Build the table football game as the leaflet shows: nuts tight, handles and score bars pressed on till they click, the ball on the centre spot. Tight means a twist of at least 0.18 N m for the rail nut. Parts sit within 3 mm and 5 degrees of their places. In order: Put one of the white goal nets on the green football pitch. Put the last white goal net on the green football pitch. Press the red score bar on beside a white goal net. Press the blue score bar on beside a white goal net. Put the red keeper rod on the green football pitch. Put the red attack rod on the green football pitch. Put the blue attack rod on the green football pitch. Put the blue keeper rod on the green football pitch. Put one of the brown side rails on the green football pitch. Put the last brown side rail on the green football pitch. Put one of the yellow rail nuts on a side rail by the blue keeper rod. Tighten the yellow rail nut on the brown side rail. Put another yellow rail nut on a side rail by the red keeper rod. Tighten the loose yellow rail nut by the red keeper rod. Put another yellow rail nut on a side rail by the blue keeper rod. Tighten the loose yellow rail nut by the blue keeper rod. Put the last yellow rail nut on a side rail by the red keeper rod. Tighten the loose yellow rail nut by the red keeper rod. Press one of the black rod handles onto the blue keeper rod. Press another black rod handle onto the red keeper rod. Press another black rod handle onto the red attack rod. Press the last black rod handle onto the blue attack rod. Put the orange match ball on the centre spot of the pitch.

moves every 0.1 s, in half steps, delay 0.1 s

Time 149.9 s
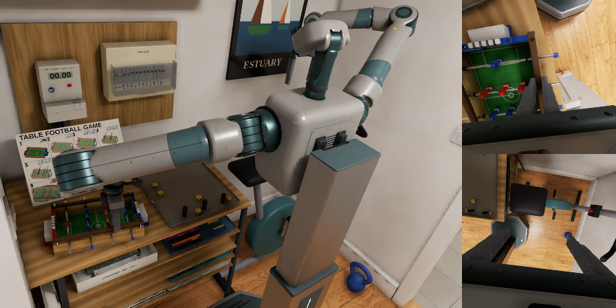C533 R599636632500600500582500557128e675551597 L427748488501600501541500409013e429632418

L502508498500500500500
L502514500
L502518500
L502518500
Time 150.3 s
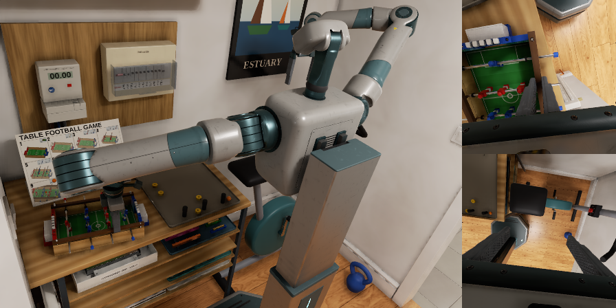C533 R599636632500600500582500557128e675551597 L427750488501600501541500409013e429632418

L502514500
L502508500
L504504499502500498500
hold
